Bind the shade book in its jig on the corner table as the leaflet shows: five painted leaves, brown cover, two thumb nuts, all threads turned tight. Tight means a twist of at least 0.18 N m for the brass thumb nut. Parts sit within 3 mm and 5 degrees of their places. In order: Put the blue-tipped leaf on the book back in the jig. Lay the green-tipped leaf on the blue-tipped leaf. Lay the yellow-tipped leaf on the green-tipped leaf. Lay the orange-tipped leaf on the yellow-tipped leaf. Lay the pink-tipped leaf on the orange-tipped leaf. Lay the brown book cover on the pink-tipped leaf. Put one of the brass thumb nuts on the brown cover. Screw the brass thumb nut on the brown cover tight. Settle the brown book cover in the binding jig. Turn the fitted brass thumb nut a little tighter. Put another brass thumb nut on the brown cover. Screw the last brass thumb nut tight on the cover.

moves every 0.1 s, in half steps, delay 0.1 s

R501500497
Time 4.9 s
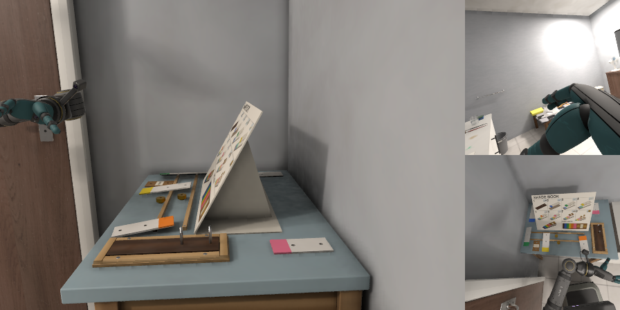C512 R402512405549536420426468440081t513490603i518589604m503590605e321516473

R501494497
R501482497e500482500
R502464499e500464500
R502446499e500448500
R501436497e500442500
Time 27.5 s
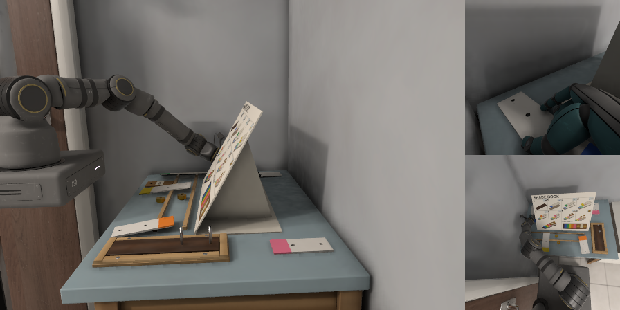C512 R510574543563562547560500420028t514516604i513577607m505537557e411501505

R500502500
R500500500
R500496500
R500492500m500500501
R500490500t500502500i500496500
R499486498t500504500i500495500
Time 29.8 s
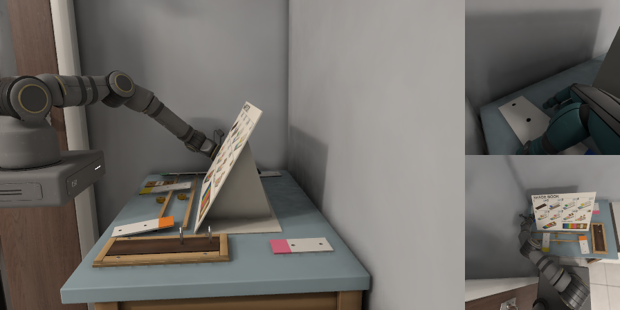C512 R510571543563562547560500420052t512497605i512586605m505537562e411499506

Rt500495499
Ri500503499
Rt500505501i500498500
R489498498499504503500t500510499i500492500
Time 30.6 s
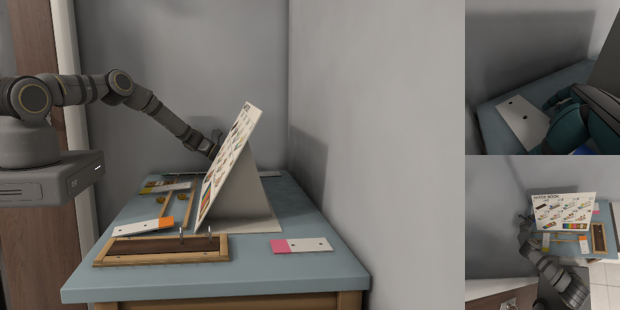C512 R507571543564564543556500417045t513500601i513579603m505537562e410497506

Rt500501500i500498499m499500500
Rt500506500i500495501m500500499
Rt500510499i500490500m500500497
R500502496t501513499i501487500
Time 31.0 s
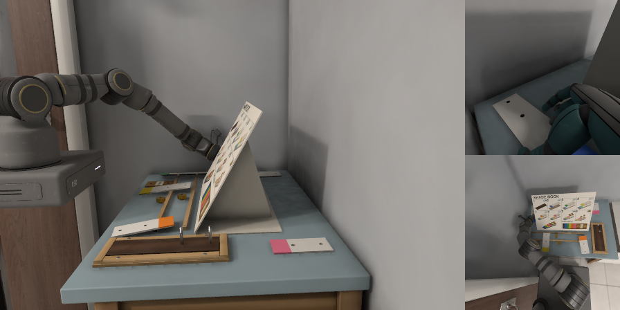C512 R507571543564564543556500417038t513505601i513575604m505537562e410497506

R500508494m500500497
R502512493m500500497
R500514496t500502500
R500510494500504500500m500500497
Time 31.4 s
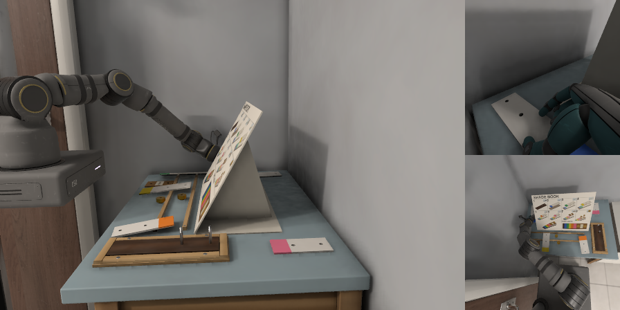C512 R507573542564564543556500417021t514516601i514563603m505537558e410498506

R498506488500508500500t499489498i499511497m500500502
R496502484500512500500t499497491i500501489m500500505
R497500482500512500500t499494492i499507489
R497498482500514500500t499492499i499509499m500500504
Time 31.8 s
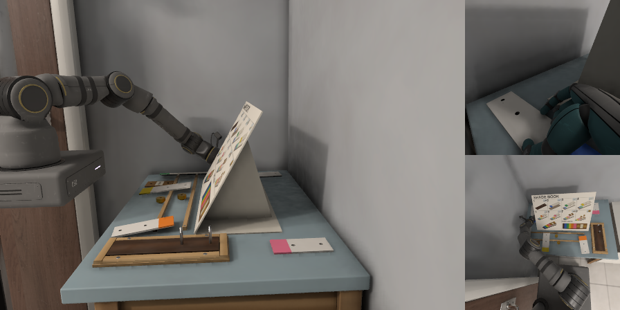C512 R506574541566564540552500415027t513512596i513566597m505536560e410499506

R497498482500514500500t499490505i499510505
R497498482500514500500
R498500484500512500500t499497503i501502503
R498500484500512500500t499498501
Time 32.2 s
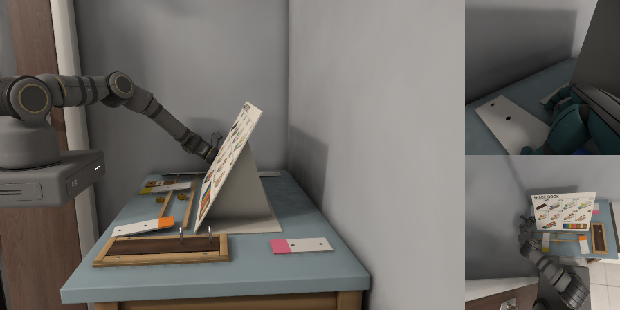C512 R506574538569564535545500411041t512503599i512576599m505536562e411499506

R499500485500512500500t500499501i500501501
R499500487
hold
R502498499t499500500
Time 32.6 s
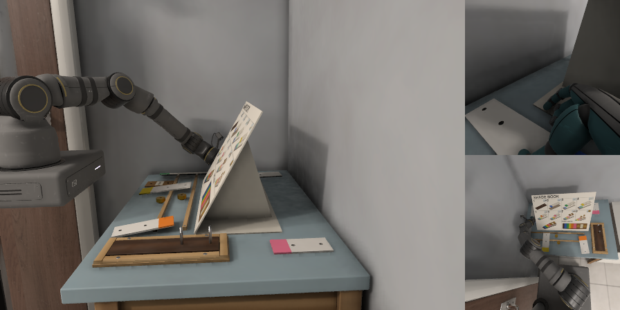C512 R506574535571564531540500408044t513501600i513577601m505536562e411499506

R500498506
R500498511
R499500513
R499500509t499500499
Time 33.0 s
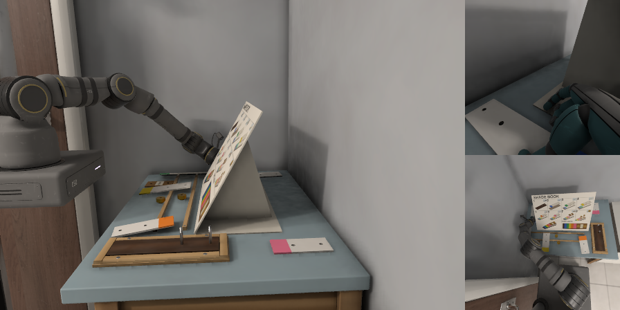C512 R506574537571564531540500408043t512501600i512577601m505536562e411500505

hold
Rt500500499
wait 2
R505496502500498500500t500500501
R509492507500494500500
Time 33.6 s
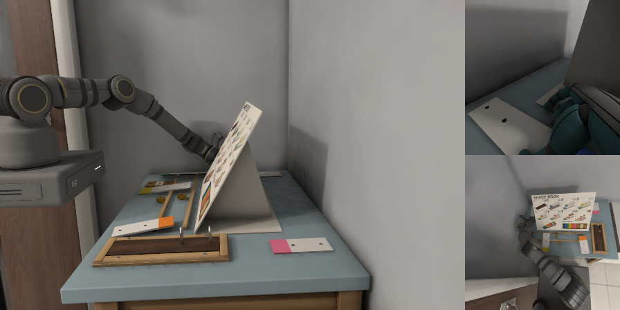C512 R506574538571564530540500408043t512501599i512577601m505536562e411501505

R512492515500486500500
R512494519499478498500
R512496519499474498500
R509498518497474499500
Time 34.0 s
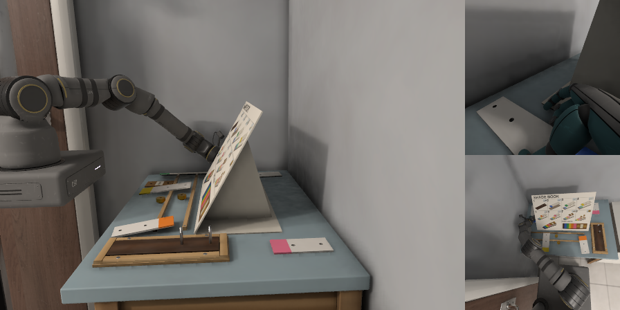C512 R508573540568564536547499412043t512501600i512577601m505536562e412501505

R507498512498482501500
R502500506500490500500
R500502500
R499506498
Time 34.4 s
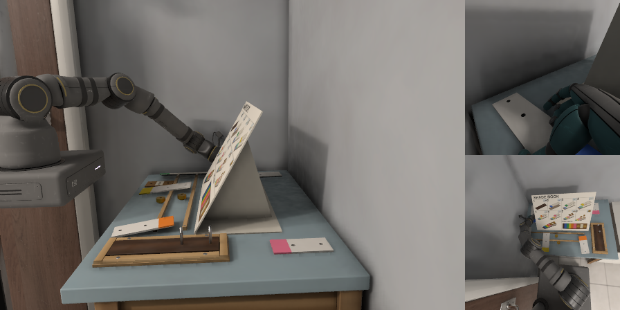C512 R508573543564564542556498417043t512501600i512577601m505536562e411500505

R501508497
R502508499
R501506497
hold
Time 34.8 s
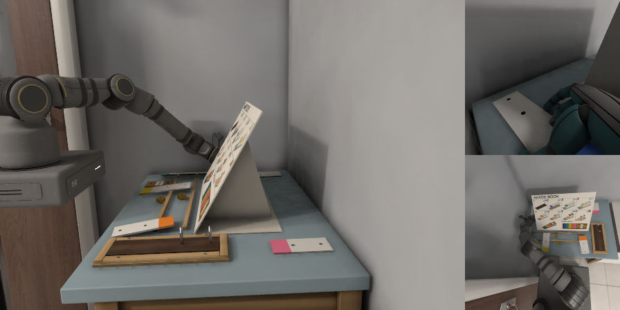C512 R509574543564564542556499417043t512501600i512577601m505536562e412501505

R500500494499506498500
R498500490499512498500
R497498486497516499500
R498498484498518501500
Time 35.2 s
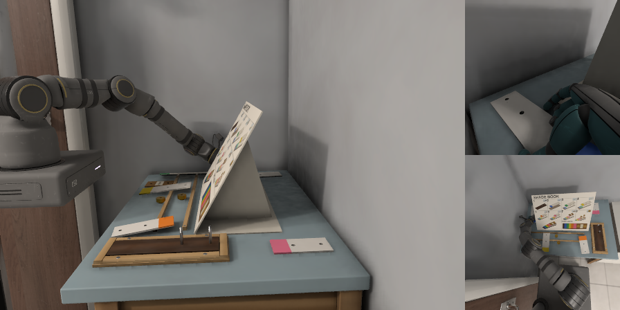C512 R508575542566563540553498415043t512501600i512577601m505536562e412502505

R498498484498516501500
R498500484497516499500
R501498485497516499500
R501498485497516499500
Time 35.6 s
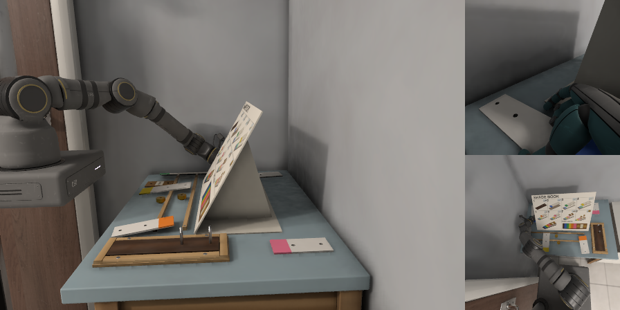C512 R508575539570564532545497411044t513501600i512577601m505536562e413504504

hold
hold
R496498501504502500500
R494498507507500502500
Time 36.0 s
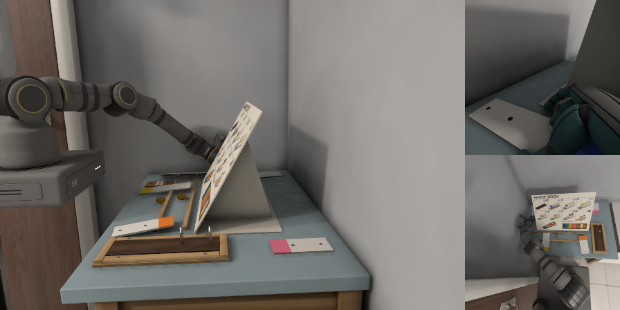C512 R508574538572564528539496408044t513501600i512577601m505536562e413506504

hold
hold
R500500500
hold
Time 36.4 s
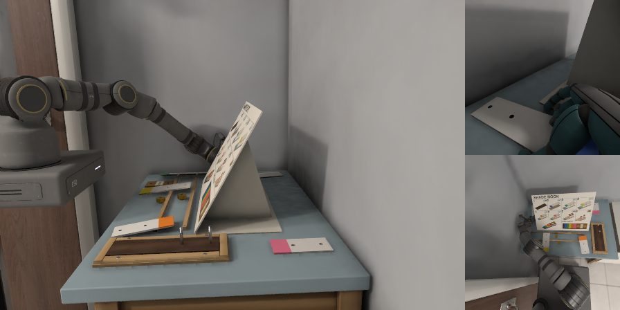C512 R507574539571564529539499408043t512501600i512577601m505536562e413505504

hold
Rt500502498i500497497
R502502499501500502500t500503499i500498500
R502504499t501507500i501494500m500500499
R503504501t500502498i500499499m500501500
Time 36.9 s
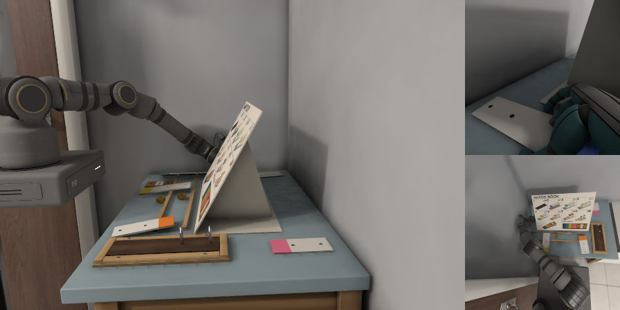C512 R508575539571564529539499408040t512503599i512575600m505536562e413506504

R503504501t500504500i500496499m500500499
R504504500501502502500t500508500i500492499m500500497
Rt501511500i501488498
R504506499
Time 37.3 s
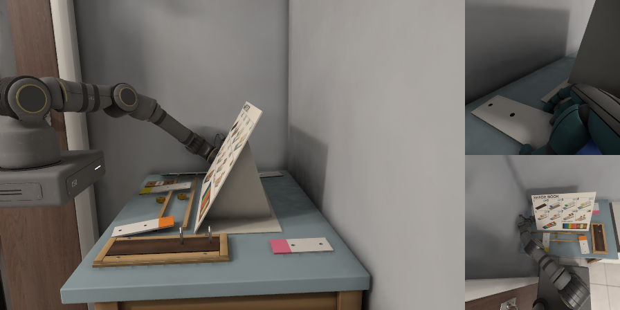C512 R508575539571564529539500408034t514508599i513571599m505537560e414507503

Rt499505499i500495499m500500497
Rt498504499i500496499
R502506499t498505499i500495499m500500497
Ri500494499m500500497
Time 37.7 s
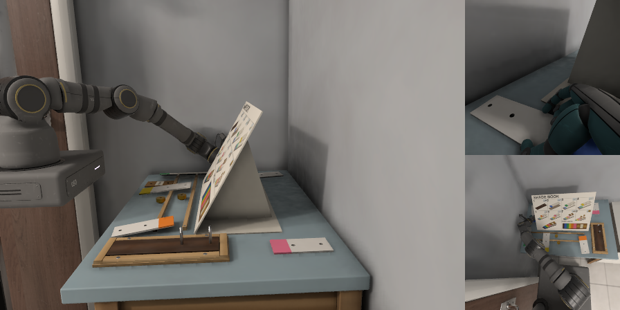C512 R508575539571564529538500408030t515510598i513569598m505537557e414508503

Rt498506499i500493499
hold
Rt498507499m500501498
hold
R500502500
R500498500
R500492500t498508499i500493498
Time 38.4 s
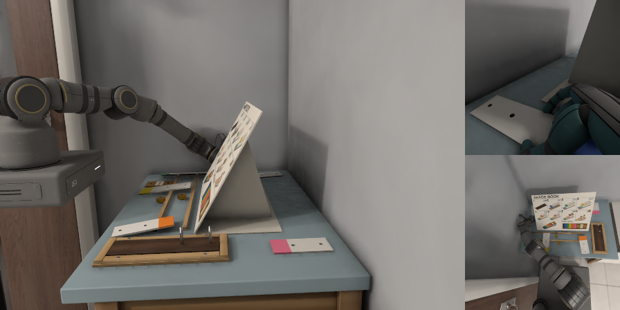C512 R508575539571564529538500408031t515510598i513568598m505538553e414508503

R501488502
R501484502
R501484502
R501488502
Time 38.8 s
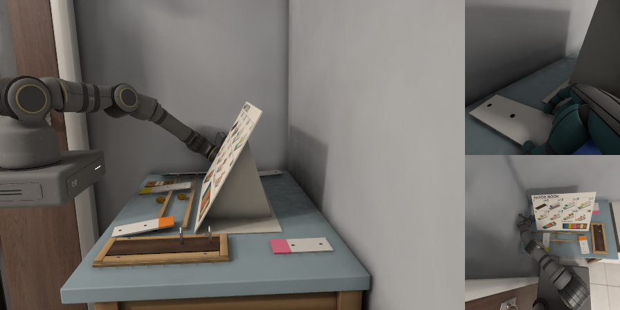C512 R508574540571565529538500408031t513510598i513569597m505538553e414506503

hold
hold
R499498498t501508498
hold
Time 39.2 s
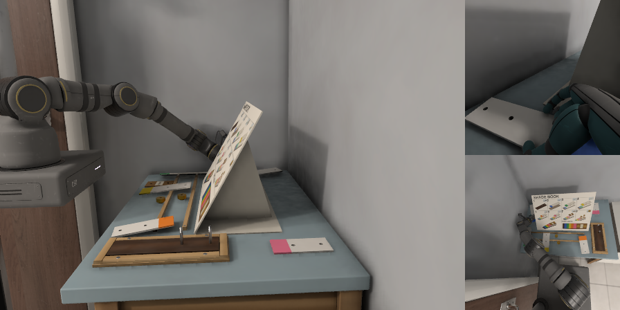C512 R508573540571565529538500408031t513510598i513568597m505538553e414506503

hold
R501496504511500500500
R502492510521500499500e495480508
R503486518533500498500e492470507
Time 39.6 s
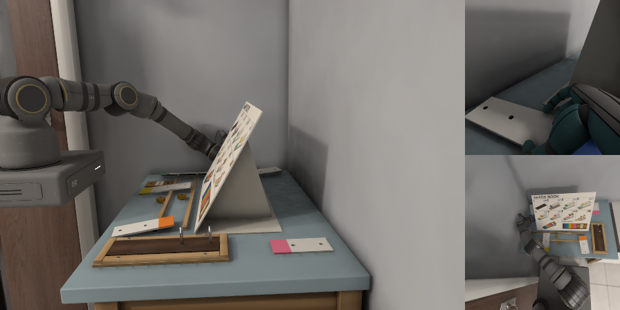C512 R508572541571564531538502408031t514510597i513569597m505538553e414504503

R501482525540500500500
R497478525546502502500
R487476522548506503500
R479474519548508503500
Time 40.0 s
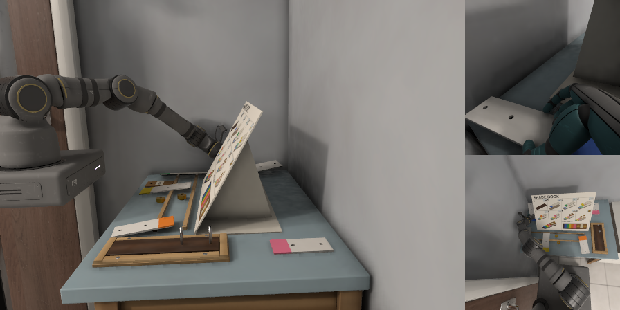C512 R508569545571555544538523410031t514510597i513569597m505538553e412498504

R476470516547510506500
R473470513546512508500
R468468510544512509500
R453470507534510515500
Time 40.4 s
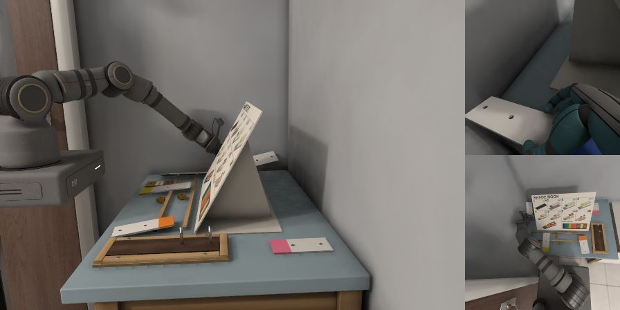C512 R504564548573543553532548418031t514510597i513569597m505538553e409488505

R442468500522506519500
R432468496511504524500
R426468492504502526500e482426475
R426468490500500528500
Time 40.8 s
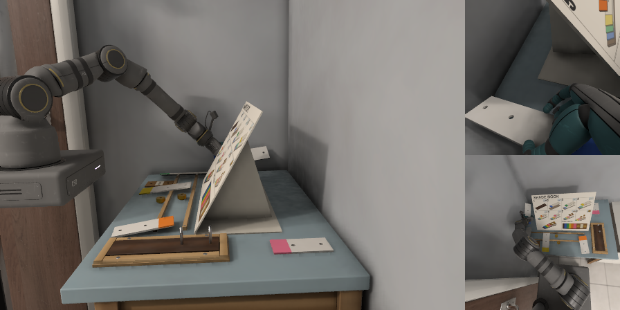C512 R495559549570543556523562424031t514510597i513569597m505538553e406475502

R424470490498500529500
R422470487495500527500
R419472484491500527500
R418474480487500527500
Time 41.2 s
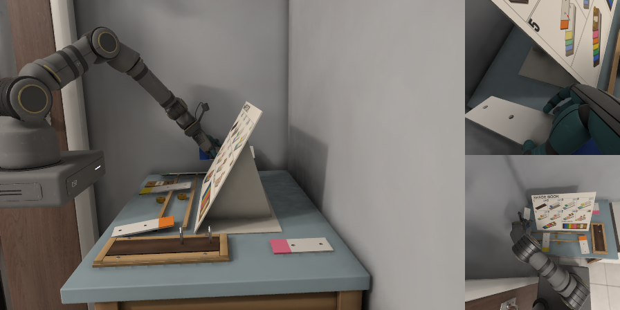C512 R481555547563554556512564424031t514510597i513569597m505538553e404465496

R415476479484500525500t501508499i501492498
R414478477483500523500
R414478475481498522500
R414480475481498522500
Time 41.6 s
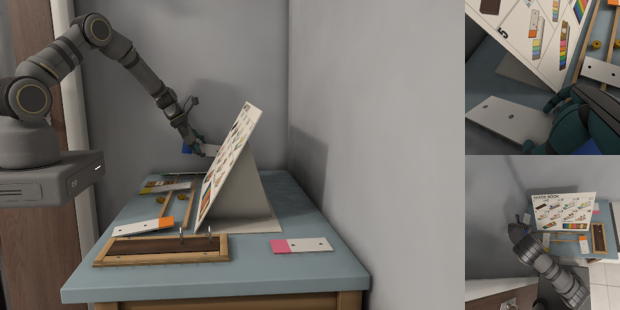C512 R467551544555566551504559419031t514510597i513569597m505538553e401457491

R415478472481500522500e475470480
R419478462483500522500e474468476
R423476448484502521500e473464469
R431478432486502520500e475460458
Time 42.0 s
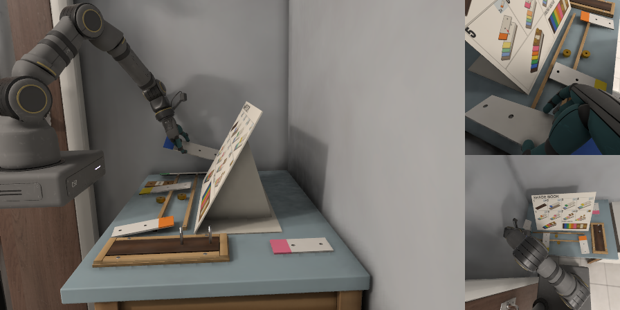C512 R452548539546577544498550414031t514510597i513568597m505538553e396452487

R438478421486502520500e475460452
R443478417488502519500
R445478416487502518500
R451480422489502517500
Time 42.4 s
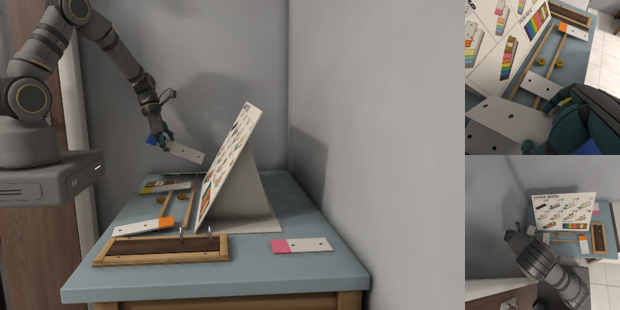C512 R441544526538584538491544411031t514510597i513568597m505538553e391445478

R457482433490502514500
R474488454493502511500
R487494477
hold
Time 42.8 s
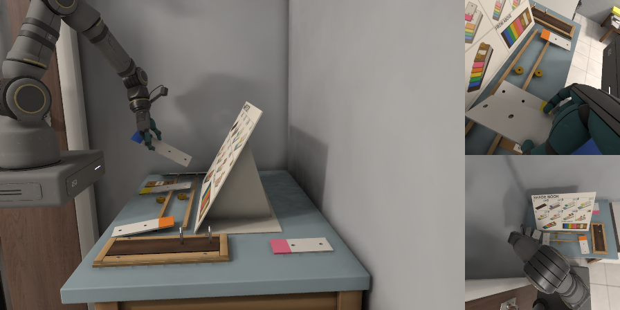C512 R434542516533588534487539409031t514510597i513568597m505538553e388442473

R501500497498500501500
hold
R502498495498502501500
R506498476496508500500
